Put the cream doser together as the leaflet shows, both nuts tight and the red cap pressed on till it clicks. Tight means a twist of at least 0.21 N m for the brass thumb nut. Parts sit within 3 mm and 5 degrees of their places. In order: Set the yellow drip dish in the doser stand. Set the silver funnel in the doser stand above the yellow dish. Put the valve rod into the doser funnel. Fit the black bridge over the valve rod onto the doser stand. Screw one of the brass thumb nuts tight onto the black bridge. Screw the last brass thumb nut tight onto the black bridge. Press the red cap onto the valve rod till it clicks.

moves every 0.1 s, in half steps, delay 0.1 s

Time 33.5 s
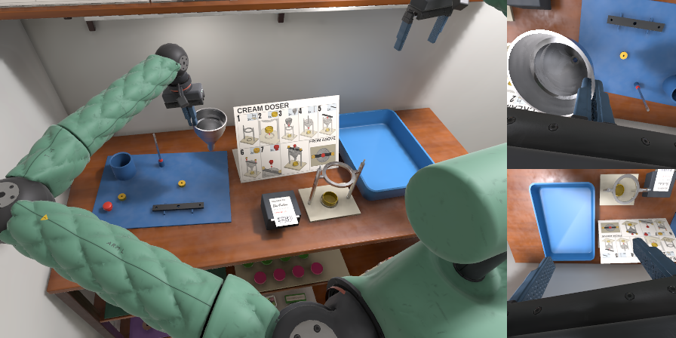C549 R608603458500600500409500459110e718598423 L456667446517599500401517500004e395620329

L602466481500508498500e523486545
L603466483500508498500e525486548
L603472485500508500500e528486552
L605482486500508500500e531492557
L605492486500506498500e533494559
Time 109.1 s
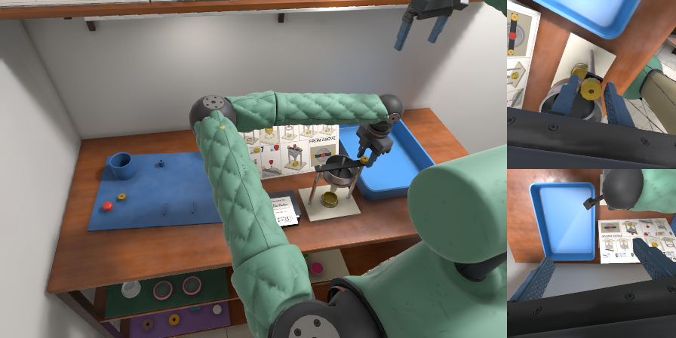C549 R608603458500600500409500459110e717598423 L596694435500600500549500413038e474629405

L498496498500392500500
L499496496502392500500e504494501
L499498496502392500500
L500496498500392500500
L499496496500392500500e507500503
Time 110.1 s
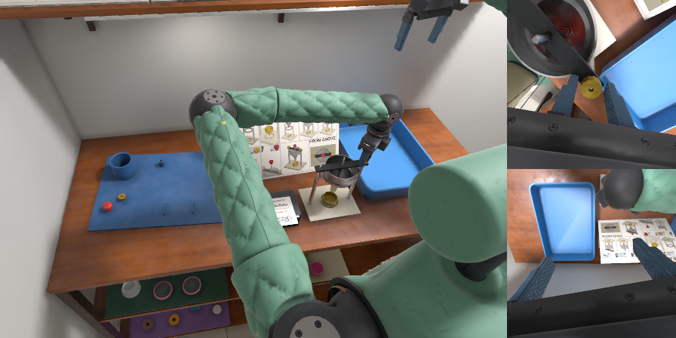C549 R608603458500600500409500459110e717598423 L595694435500600500557500582038e474624405

L498498498500392500500
L497496496500392500500
L499496496500390500500e511490502
L499496496500390500500
L500496498500390500500
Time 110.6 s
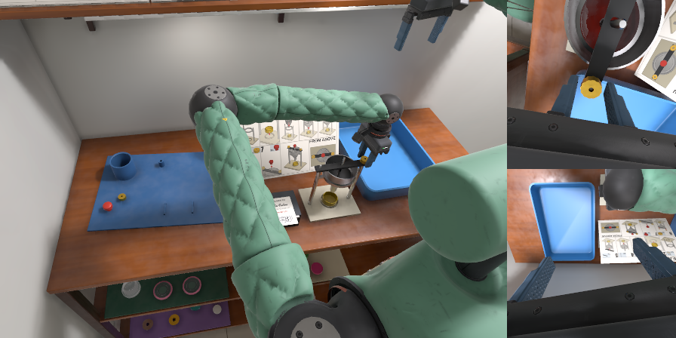C549 R608603458500600500409500459110e717598423 L595694435500600500471500596038e475620404

L499498496500392500500e511492502
L499498496500400500500
L497496496500436500500
hold
L500496498502498500500
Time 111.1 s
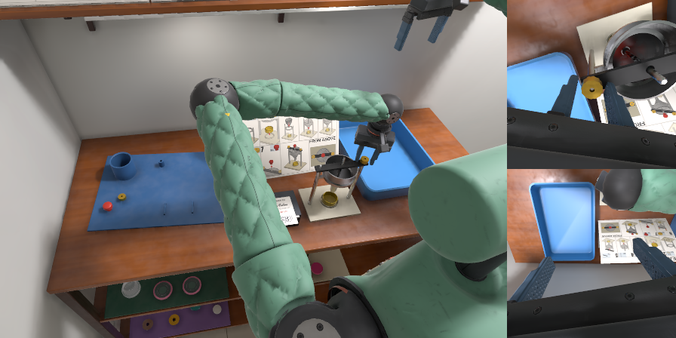C549 R608603458500600500409500459110e717598423 L595694435500600499404500528038e475616404

L500498498502500500463
L499498496500500500500
L499496496
hold
hold
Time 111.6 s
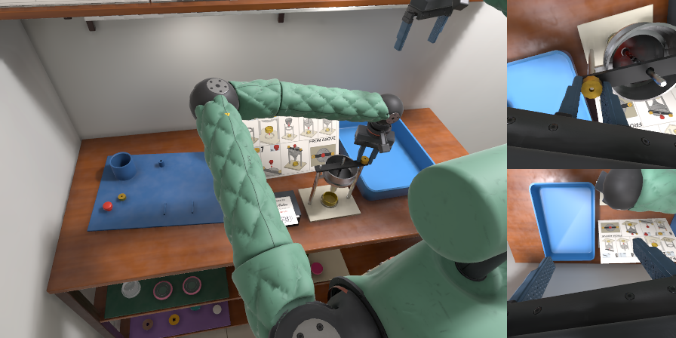C549 R608603459500600500409500459110e717598423 L595694435500600500404500527027e475616404

hold
hold
hold
L499494494
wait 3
L499494494500544500500
L499494494500590500500e505520505
L499494494500608500500
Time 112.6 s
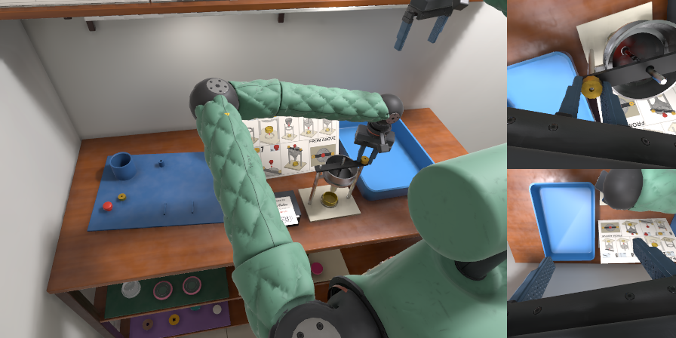C549 R608603459500600500409500459110e717598423 L595694435500600500405500530027e475617404

L499494494500608500500
L499494494500610500500e505524505
L499494496500608500500
L499494496500608500500
L499494496500608500500e501524504
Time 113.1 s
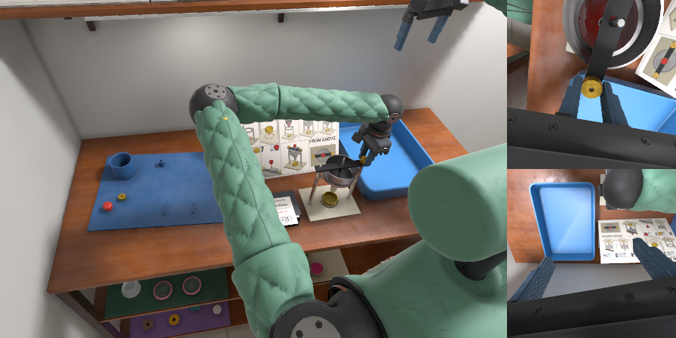C549 R608603458500600500409500459110e717598423 L595694435500600500483500599027e474621404

L499494496500606500500
L499494496500610500500e505514503
L499494496500608500500
L499494496500608500500
L500494498500608500500e503520504
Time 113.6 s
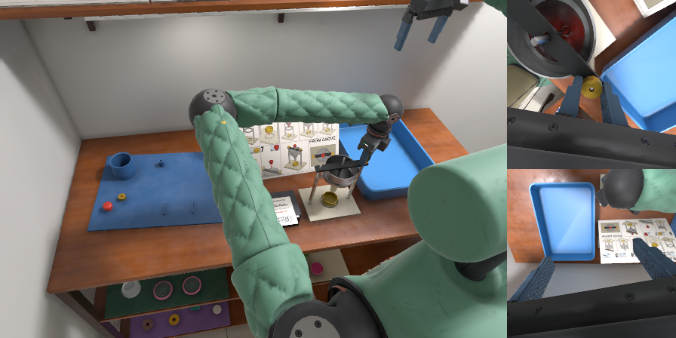C549 R608603458500600500409500459110e717598423 L595694435500600500568500574027e474624405

L500494498500608500500
L500494498500610500500e505516503
L500494498500604500500
L500494498500564500500
L501494496500524500500
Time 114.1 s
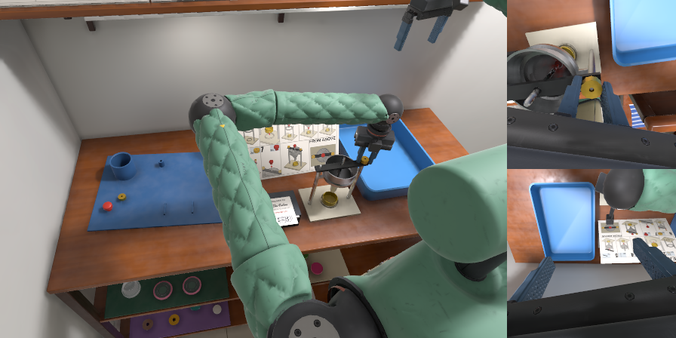C549 R608603458500600500409500459110e717598423 L595694435500600500599500483028e473628405

hold
hold
L499494496500544498500e502508502
L499494496500588498500
L499496496500606500500
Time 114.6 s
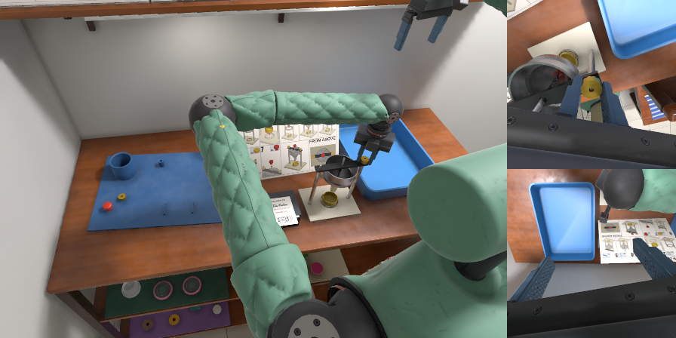C549 R608603459500600500409500459110e717598423 L595694435500600500592500461027e473628405

L501496496500602500500e505516503
L501496496500564498500
hold
L499496496500506500500
hold
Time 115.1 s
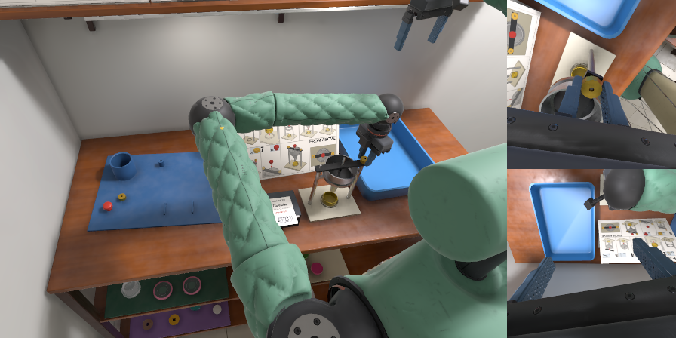C549 R608603459500600500409500459110e717598423 L595694435500600500542500409027e473630405

hold
L501496496500502500519
hold
hold
hold
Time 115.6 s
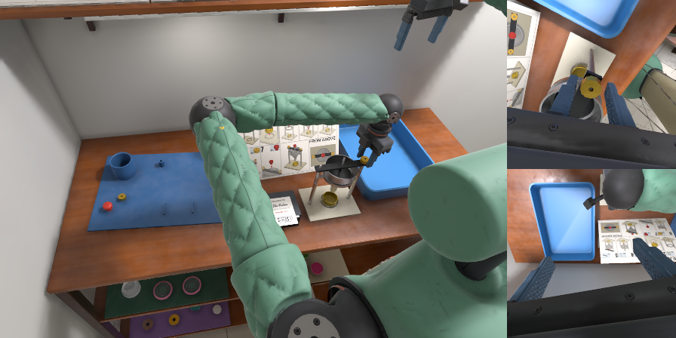C549 R608603458500600500409500459110e717598423 L595694435500600500541500409040e473629405

L498498498
hold
hold
hold
hold
L499488496
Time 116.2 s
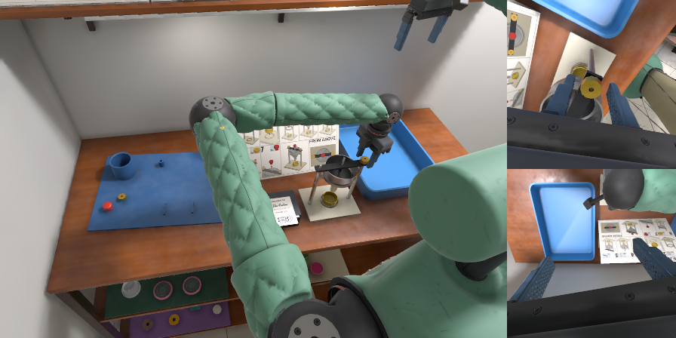C549 R608603459500600500409500459110e717598423 L595694435500600499541500409046e473630405

L499478496502500500514
L495466497502498500500
L487454496500494500500
L469448496500488500500e475476488
L448450495500480500500e460476481
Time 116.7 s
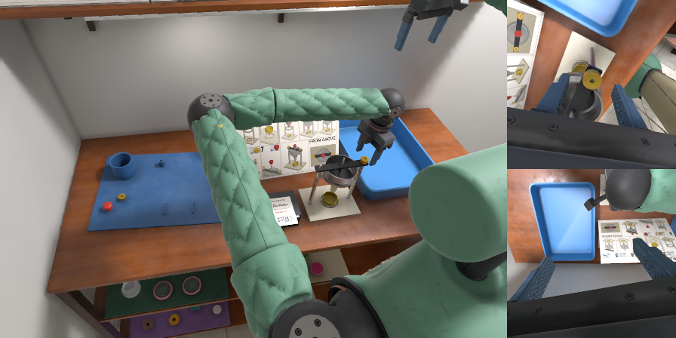C549 R608603458500600500409500459110e717598423 L595689435500600500542500409060e472626404

L426458495500472500500e442480472
L413466494500466500500
L407468493500464500500
L406468495500462500500
L407470495500464500500e431488456
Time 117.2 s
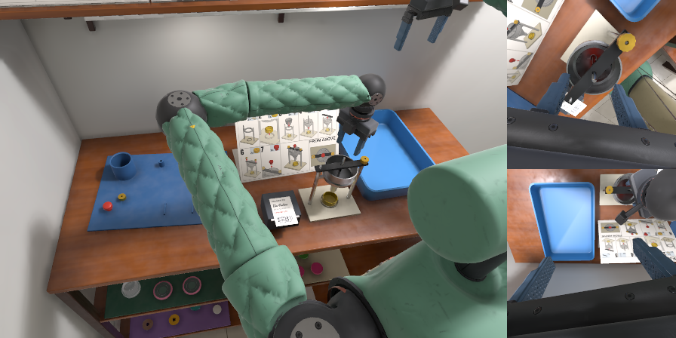C549 R608603458500600500409500459110e717598423 L574677435500600500565500424060e454620395

L406470495498464500500e430488452
L405468493498462500500e432490450
L405470493500462500500e438490449
L406470495500462500500
L403472494500462500500
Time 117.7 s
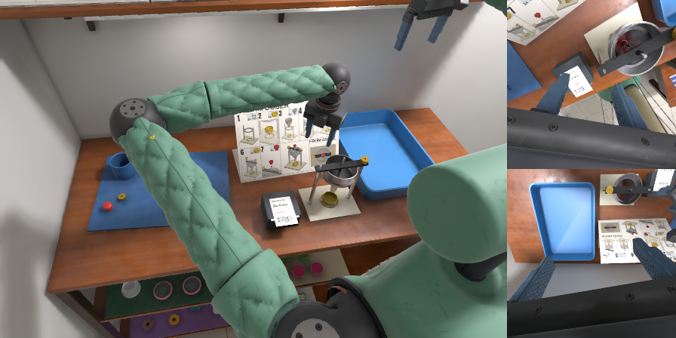C549 R608603458500600500409500459110e717598423 L549670434501600500587500452060e434615380

L403476494500462502500
L403482494500462502500e447498445
L406488495498462500500e451496444
L404492496500462500500
L406496495500464500500
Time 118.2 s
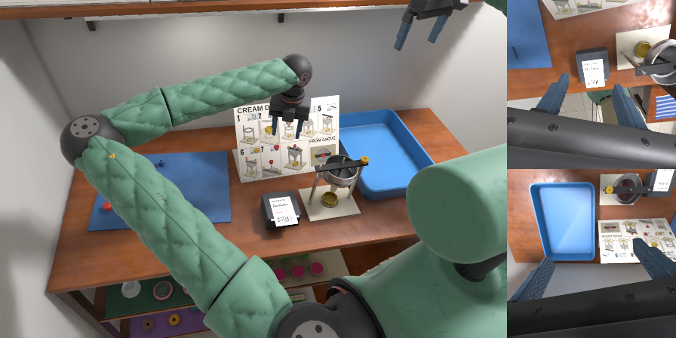C549 R608603458500600500409500459110e718598423 L525665433500600500598500482060e417613363

L403498494500464500500
L403498494500462502500e461508446
L406496495500462502500e466502447
L407496495500464500500e468504447
L406498495500462500500e470510449
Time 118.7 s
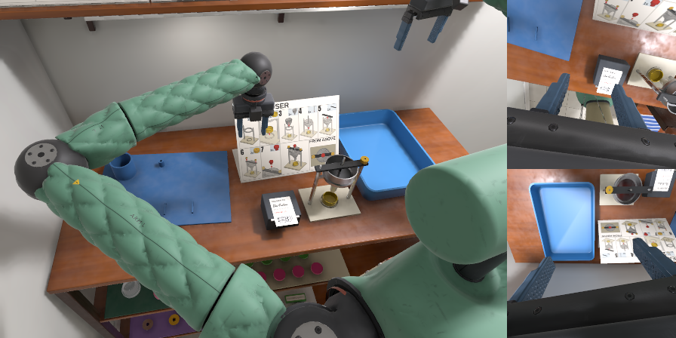C549 R608603458500600500409500459110e718598423 L497664433500600500598500521060e405614346

L405498493500462500500e472512450
L403498494500462500500e475512452
L403498494500462500500e477510453
L406498495500464502500e480510459
L406496495500464502500e483512463
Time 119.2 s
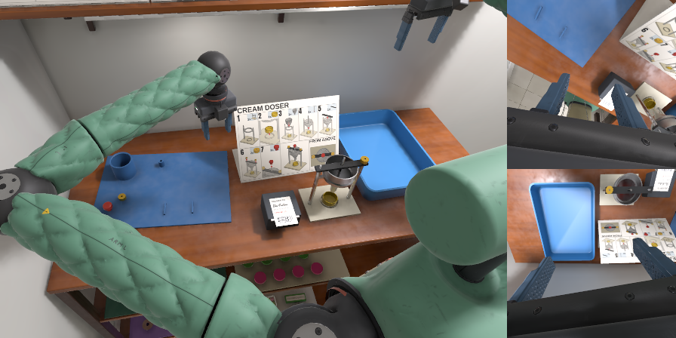C549 R608603458500600500409500459110e718599423 L471665432501600500584499554060e396616329

L407500495500462500500e485510464
L409512494500464500500
L409524494500466502500
L417544493500468502500
L424562494500470500500e490530479
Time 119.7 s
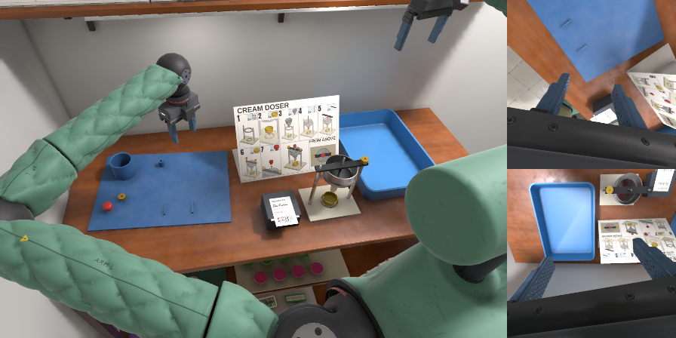C549 R608603458500600500409500459110e718599423 L449667431500600500564500577060e391619317

L426576495500470500500e490534481
L426580495500470500500e494532489
L430580495500472502500
L428580495500472502500
L430580497502472500500
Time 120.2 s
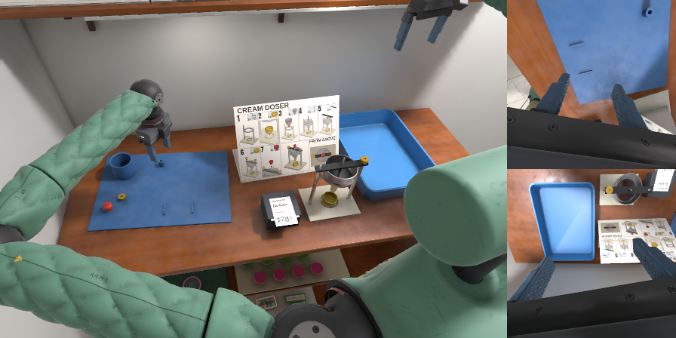C549 R608603458500600500409500459110e718599423 L428686431500600500539500592060e388627309

L430582495502472500500
L430580495500472502500e498532502
Re491496508 L430580495500472502500e501528508
L430578497500472500500e502528510
L430580495500472500500e503536516
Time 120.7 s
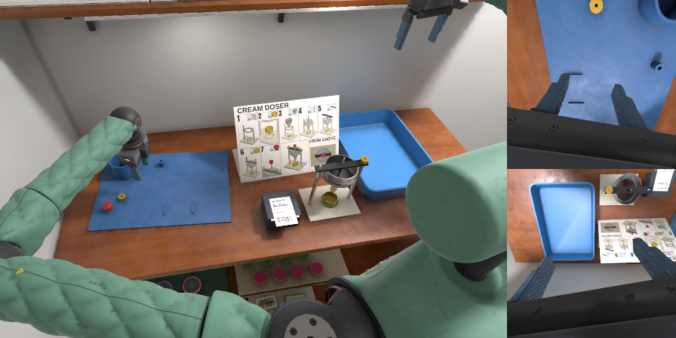C549 R608602458500600500409500459110e718598423 L406711430500600500511500599060e387636306

Re490500510 L428578497502472502500e503534516
L430580497502472502500e505536517
Re491496508 L438570495500476500500e506532523
L446562496500478502500
L465542498500484502500
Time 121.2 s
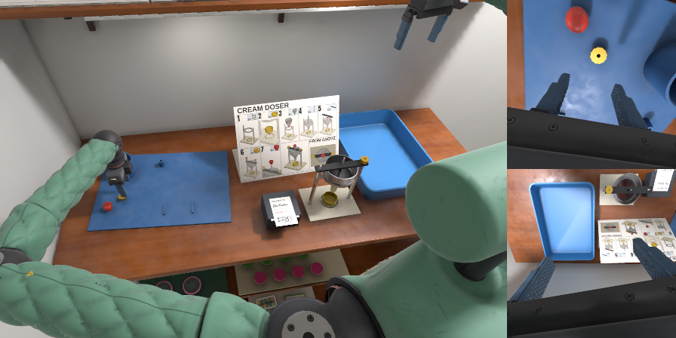C549 R608602458500600500409500459110e718598423 L387733429501600500485501599060e387644307

L477522498
L489508498502496502500
hold
L502496498500500500500
hold
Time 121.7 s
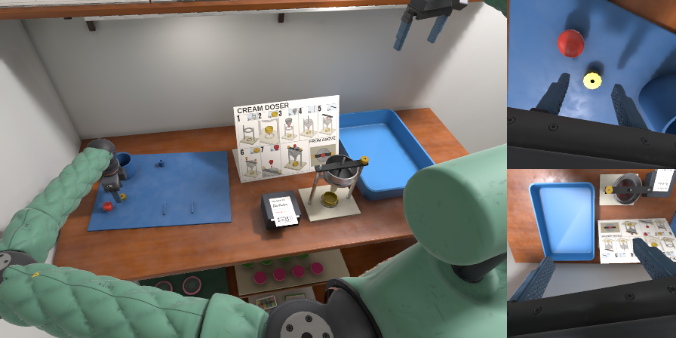C549 R608603458500600500409500459110e718599423 L381740429500600500477500597060e387647307

hold
hold
hold
L502496500
L504496499
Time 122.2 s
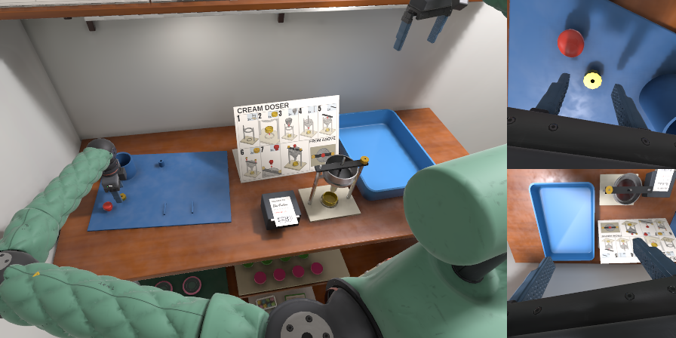C549 R608603458500600500409500459110e718599423 L382740429500600500477500597060e387647307

hold
hold
hold
L500506500
L500514500
L500524500
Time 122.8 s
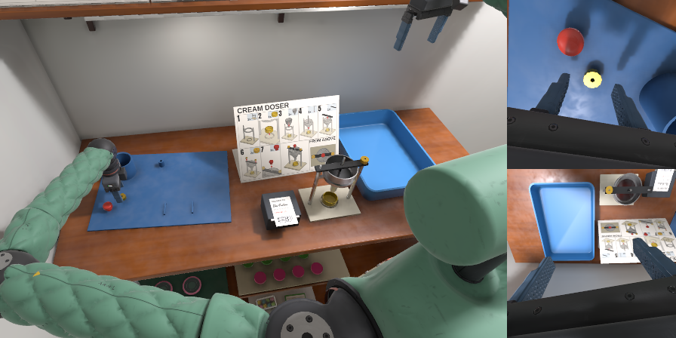C549 R608603458500600500409500459110e718599423 L382740430500600500477500597060e388647308

L500528498
L502524498
L502514500
hold
hold
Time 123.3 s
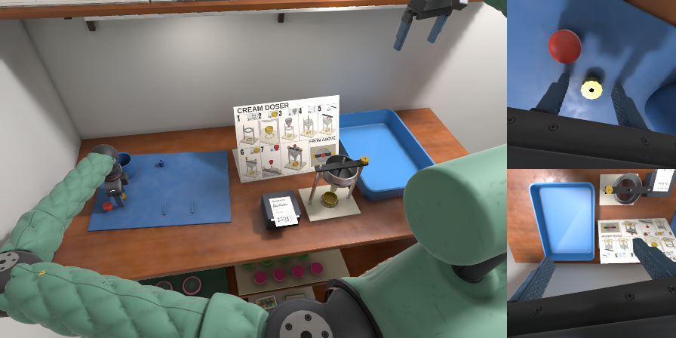C549 R608603458500600500409500459110e718599423 L382747430500600500477500597060e388650309

L502496498500500500460
L502498498500500500460
L502498498500500500460
L502496498500500500460
L502496498500500500473
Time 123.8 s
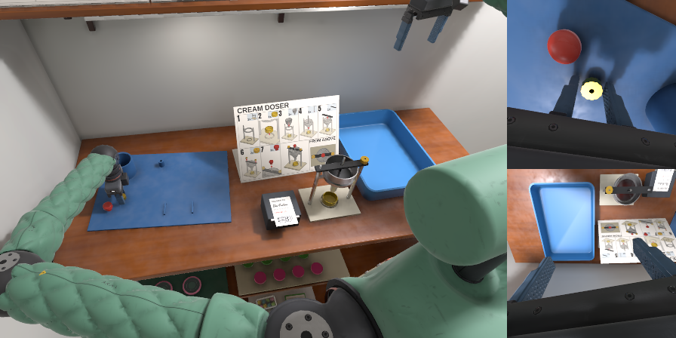C549 R608603458500600500409500459110e718599423 L382747430500600500477500597028e388651309

hold
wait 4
L502488500e504494520
L506478499500498500500e503492518
L518462499500494500500
L534452498500488500500
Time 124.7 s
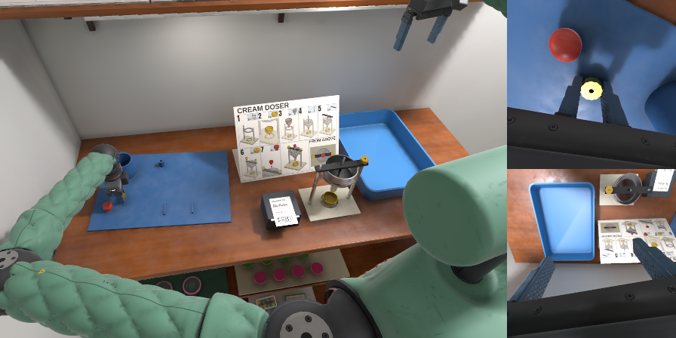C549 R608603458500600500409500459110e718599423 L382745430500600500477500597027e388649309

L555444498500480500500
L575440498500472500500
L589438498500468500500e502482510
L595440499500466500500e503480516
L597440498500466500500e504478524
